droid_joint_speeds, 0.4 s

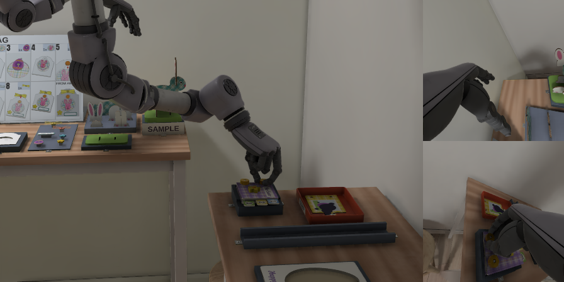R joints 0 -1 72 -40 -64 85, 419 -356 49, 0 0 -100, 35 -94 0, 10, tips 15 35 123, 22 63 125, 5 57 124, -12 43 56, -28 40 51. L joints 23 23 88 24 -74 -1, 592 424 282, 0 0 -100, -100 0 0, 96, tips 15 12 123, 26 -105 124, 5 -106 125, -16 -106 122, -40 -102 103. Torso joints 731. Base. Camera -656 -1325 609, 65 69 -31, 73 -68 0

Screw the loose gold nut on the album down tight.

[0.15, -0.04, -0.18, -0.06, -0.30, 0.47, 1.00, 0.000, 0.000, 0.000, 0.000, 0.000, 0.000, 0.000, 0.004, 0.003, 0.000, 0.000, 0.000, 0.000, 0.000, 0.000, 0.00, 0.00, 0.00, 0.00, 0.00, 0.00, 0.00, 0.000, 0.000, 0.000, 0.000, 0.000, 0.000, 0.000, 0.000, 0.000, 0.000, 0.000, 0.000, 0.000, 0.000, 0.000, 0.000, 0.000, 0.000, 0.000]
